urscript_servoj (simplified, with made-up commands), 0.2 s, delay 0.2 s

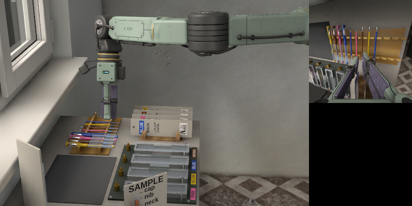R joints -41 93 100 75 97 94 -46, 819 118 58, -7 29 -95, 20 -93 -30, 10. Torso joints 576. Base. Camera 314 1298 633, 27 -88 -39, -96 -30 0
servoj([-0.7226, 1.6155, 1.7461, 1.3136, 1.6921, 1.6384, -0.7990])
rq_move(234)
set_torso([0.576])
set_base([0.000, 0.000, 0.0000])

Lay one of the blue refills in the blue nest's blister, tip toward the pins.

servoj([-0.5472, 1.5880, 1.7745, 1.1056, 1.7149, 1.6413, -0.7709])
